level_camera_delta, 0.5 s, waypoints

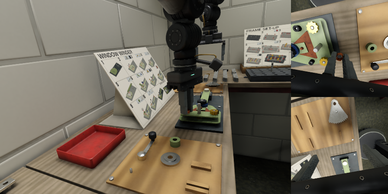R 317 93 850, 0 100 0, 91 0 -42, 110. L 106 194 467, 0 100 -1, -75 0 -66, 17. Base. Camera 1126, -3 29 96, 99 11 0

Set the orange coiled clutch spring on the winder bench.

R500500500 L472545483501590500483 B500500500
